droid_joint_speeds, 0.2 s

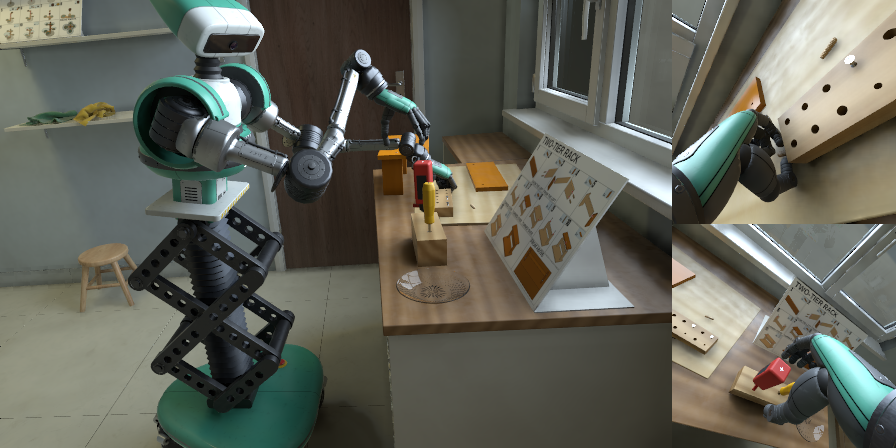R joints 68 2 -46 100 17 -113 54, 526 38 1020, 2 2 -100, 100 -6 2, 73, tips 15 3 124, 21 91 125, 4 91 125, -12 91 122, -27 93 108. L joints 44 38 -31 69 24 -57 14, 643 396 747, -1 25 -97, -100 -5 0, 8, tips 18 -30 106, 18 -64 108, 6 -43 74, -10 -40 66, -21 -39 60. Torso joints 224. Base. Camera 511 -1233 1291, -13 92 -36, 99 11 -9

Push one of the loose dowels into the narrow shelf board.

[0.00, 0.00, 0.00, 0.00, 0.00, 0.00, 0.00, 0.24, 0.000, 0.000, 0.000, 0.000, 0.000, 0.000, 0.000, 0.000, 0.000, 0.000, 0.000, 0.000, 0.000, 0.000, 0.000, 0.00, 0.00, 0.00, 0.00, 0.00, 0.00, 0.00, 0.99, 0.000, -0.013, 0.000, 0.003, 0.013, -0.002, 0.000, 0.000, 0.000, 0.000, 0.000, 0.000, 0.000, 0.000, 0.000, 0.000, 0.000, 0.000, 0.00]
